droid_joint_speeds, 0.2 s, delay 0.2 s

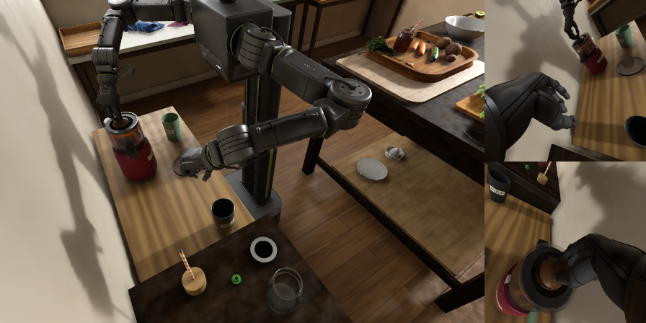R joints 87 46 -102 110 79 -39 7, 490 -71 295, 0 3 -100, 50 87 3, 13, tips 12 24 104, 21 50 106, 5 50 105, -8 36 47, -18 35 43. L joints 107 106 -108 112 122 -62 -57, 373 399 369, 8 -12 -99, -56 81 -14, 21, tips 12 -16 104, 17 -61 105, 4 -38 98, -8 -34 55, -18 -33 50. Torso joints 836. Base. Camera 501 835 887, -35 -58 -73, -86 51 0

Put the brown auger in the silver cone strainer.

[-0.08, -0.02, -0.02, -0.06, -0.03, 0.06, -0.03, 1.00, 0.008, 0.000, 0.000, 0.000, 0.000, 0.000, 0.000, 0.000, 0.000, 0.000, 0.000, 0.000, 0.000, 0.000, 0.000, 0.00, 0.00, 0.00, 0.00, 0.00, 0.00, 0.00, 0.75, 0.000, 0.000, 0.000, 0.000, 0.000, 0.000, 0.000, 0.000, 0.000, 0.000, 0.000, 0.000, 0.000, 0.000, 0.000, 0.000, 0.000, 0.000, 0.00]
